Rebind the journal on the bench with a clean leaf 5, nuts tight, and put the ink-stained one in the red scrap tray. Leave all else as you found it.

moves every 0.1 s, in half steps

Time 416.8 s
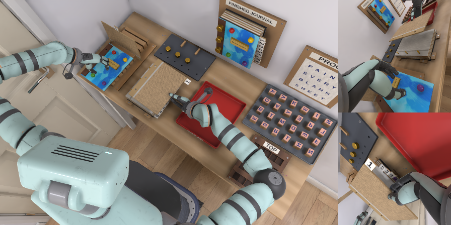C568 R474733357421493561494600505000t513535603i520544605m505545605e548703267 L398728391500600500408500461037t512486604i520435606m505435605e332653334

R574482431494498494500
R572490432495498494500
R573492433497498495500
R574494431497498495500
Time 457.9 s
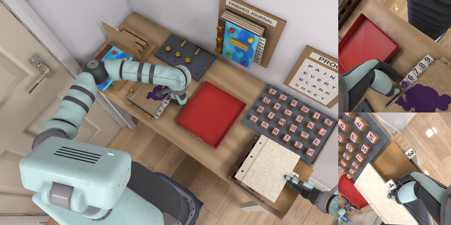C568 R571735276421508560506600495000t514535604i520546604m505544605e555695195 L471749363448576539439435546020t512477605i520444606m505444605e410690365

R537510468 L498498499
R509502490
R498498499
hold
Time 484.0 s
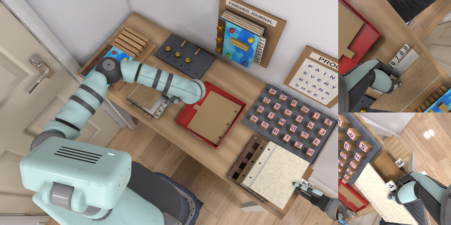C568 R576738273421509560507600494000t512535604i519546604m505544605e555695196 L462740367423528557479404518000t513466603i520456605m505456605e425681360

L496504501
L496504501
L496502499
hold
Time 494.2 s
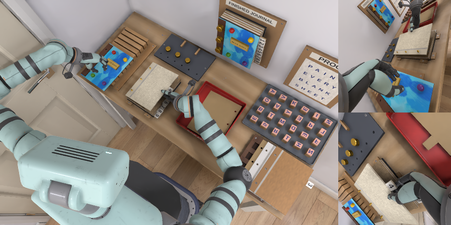C568 R463741367422513561517599501000t512535604i519546604m505544605e527724275 L398728391500600500408500461020t513477604i520444605m505444605e325673333

R501504496
R501506496499500497500
R501504498495500496500t502530484i498487494m499484490
R501498498489502496500t500511496i499496498m500494497
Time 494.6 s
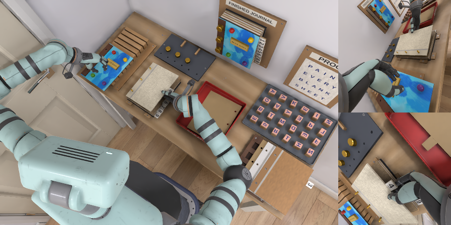C568 R464743367422517560519598497000t513534604i522545604m505544605e527723276 L398728391500600500408500461020t513477604i520444605m505444605e325673333

R501492496484502497500t500499500i499500500m500501500
R501490496482500497500i498502500
R503490499480500496500t499499500i499502500m499501500
R506488506481502488500t500498499i500502499m500501499
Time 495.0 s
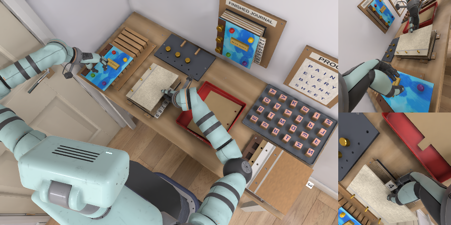C568 R464742367423528558522596483003t512532605i520548604m505547606e527717281 L398728391500600500408500461020t513477604i520444605m505444605e325673333

R510488516480500477500t500493499i500506500m500506499
R517494520478500470500t500491500i500510501m500510499
R522500517478500470500i500509502m500510500
R525506506479500473500i500506501
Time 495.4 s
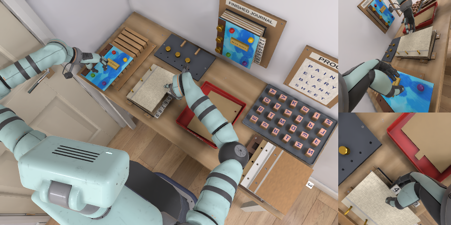C568 R468743371432552551542585468021t512524604i520557605m505557605e523704290 L398728391500600500408500461020t513477604i520444605m505444605e325673333

R525510493479500473500m500502500
R518520489478500470500m500499500
R511524491480500471500i500498500m500498500e456476526
R515512486484500478500i500497500m500497500
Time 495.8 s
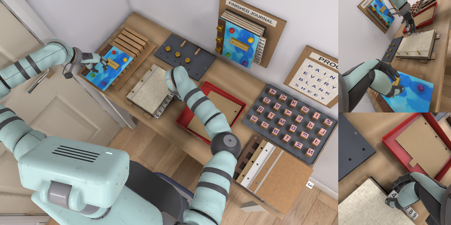C568 R472748370445573541558569457022t512523604i520558605m505557605e517696296 L398728391500600500408499461020t513477604i520444605m505444605e325673333

R521498479490500486500
R517494485m500499500 L501496496
R507496492499500497500
hold
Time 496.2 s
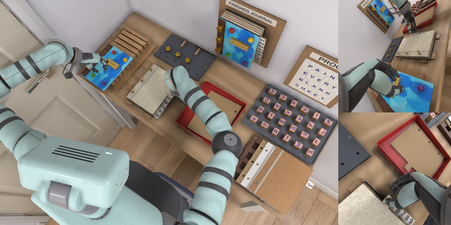C568 R475748367449577539561564454021t512523604i520556605m505555605e518694296 L398728391500600500408499461020t513477604i520444605m505444605e325672333

hold
hold
hold
R511458485
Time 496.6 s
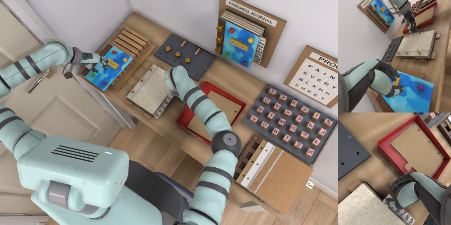C568 R475747367449577539561564454021t512523604i520556605m505556605e517694296 L398728391500600500408500461020t513477604i520444605m505444605e325672333

R524422470
R542432452
R559458439
R570476432499500502500e578498445
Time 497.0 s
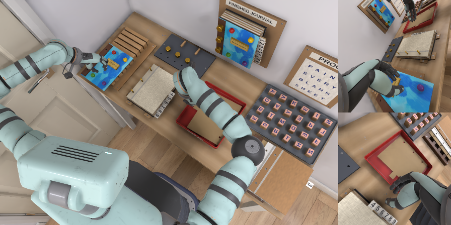C568 R486735357449576540561565454021t512523604i520556605m505556605e531687290 L398728391500600500408500461020t513477604i520444605m505444605e325672333

R573484429e574504437
R573488429499502502500
R571490428
R571492428
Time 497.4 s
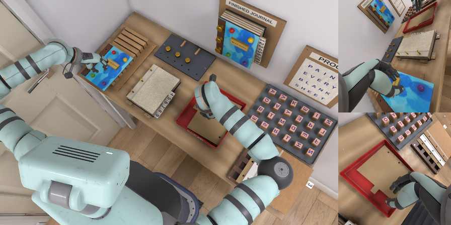C568 R502733342449576540560565454021t512523604i520556605m505556605e547687275 L398728391500600500408500461020t513477604i520444605m505444605e325673333

R571492428
R573494429500500500500
R573494429
R573494429499500502500e534494410
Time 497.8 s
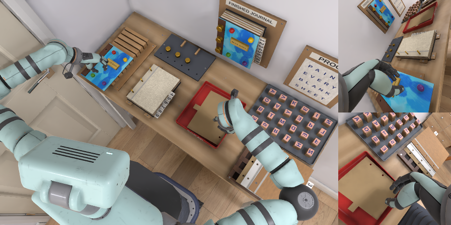C568 R518732327449575541560566454021t512523604i520556605m505556605e558685256 L398728391500600500408500461020t513477604i520444605m505444605e325673333

R573494429e528494410
R571494428
R571496428500500500500
R572496430
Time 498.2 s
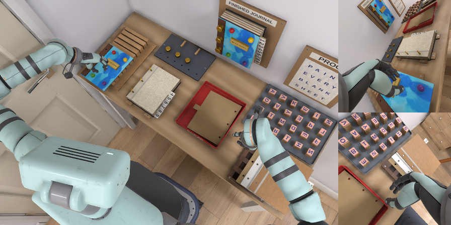C568 R534731311448575541559566454021t512523604i520556605m505556605e563682236 L398728391500600500408500461020t513477604i520444605m505444605e325673333

R570496430
R570496430
R570498430500500500500
R570498430
